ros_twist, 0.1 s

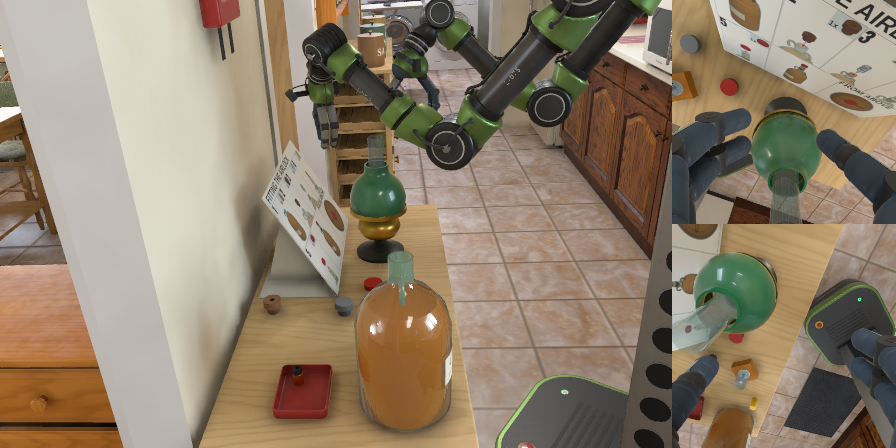R 533 79 371, -5 9 -99, -53 -85 -5, 99, tips 0 -59 145, 12 58 147, -12 57 146. L 649 276 347, 0 0 -100, 83 -56 0, 48, tips 0 33 145, 12 -32 146, -12 -32 147. Base. Camera -274 1306 777, 60 -68 -43, -77 -63 -7

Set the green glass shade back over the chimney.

right_twist: {linear: {x: -0.063, y: -0.084, z: -0.006}, angular: {x: -0.20, y: -0.09, z: -0.04}}
right_gripper: {position: 0.100}
right_thumb: {thumb_x: 0.000, thumb_y: 0.000, thumb_z: 0.000}
right_index: {index_x: 0.000, index_y: 0.000, index_z: 0.000}
right_middle: {middle_x: 0.000, middle_y: 0.000, middle_z: 0.000}
left_twist: {linear: {x: 0.000, y: 0.000, z: 0.000}, angular: {x: 0.00, y: 0.00, z: 0.00}}
left_gripper: {position: 0.049}
left_thumb: {thumb_x: 0.000, thumb_y: 0.000, thumb_z: 0.000}
left_index: {index_x: 0.000, index_y: 0.000, index_z: 0.000}
left_middle: {middle_x: 0.000, middle_y: 0.000, middle_z: 0.000}
cmd_vel: {linear: {x: 0.000, y: 0.000}, angular: {z: 0.00}}
